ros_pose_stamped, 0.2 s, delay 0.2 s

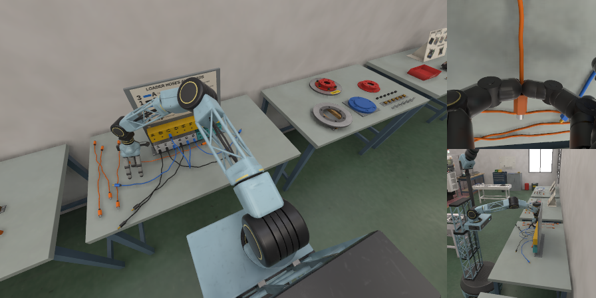R 763 423 48, -3 16 -99, -99 11 5, 0, tips 0 -12 157, 30 96 176, 0 10 160, -30 98 175. Base. Camera 10 173 915, 57 -25 -78, -41 -91 0
pose: {position: {x: 0.7630, y: 0.4230, z: 0.0483}, orientation: {x: -0.662, y: 0.745, z: 0.073, w: 0.042}}
gripper: {position: 0.0000}
thumb: {thumb_x: 0.0000, thumb_y: -0.0120, thumb_z: 0.1572}
index: {index_x: 0.0303, index_y: 0.0962, index_z: 0.1757}
middle: {middle_x: 0.0000, middle_y: 0.0098, middle_z: 0.1597}
ring: {ring_x: -0.0303, ring_y: 0.0984, ring_z: 0.1751}
base: {forward: 0.0000, left: 0.0000, turn_left: 0.000}

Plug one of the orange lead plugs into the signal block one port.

pose: {position: {x: 0.7421, y: 0.4958, z: 0.1211}, orientation: {x: -0.647, y: 0.758, z: 0.078, w: 0.036}}
thumb: {thumb_x: 0.0000, thumb_y: 0.0069, thumb_z: 0.1441}
index: {index_x: 0.0303, index_y: 0.0942, index_z: 0.1768}
middle: {middle_x: 0.0000, middle_y: -0.0202, middle_z: 0.1371}
ring: {ring_x: -0.0303, ring_y: 0.0980, ring_z: 0.1754}
